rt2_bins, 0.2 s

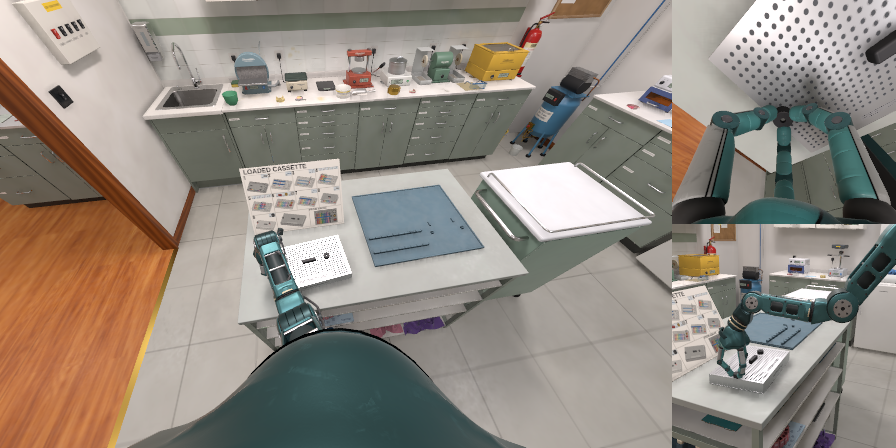R 513 253 56, -5 -4 -100, -77 -63 7, 18, tips 0 -18 152, 14 8 151, -15 9 152. Base. Camera 105 2 840, 63 2 -78, 3 -100 0

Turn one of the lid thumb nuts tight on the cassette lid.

0 128 128 129 126 128 131 250 128 122 131 134 132 132 122 132 132 128 128 128
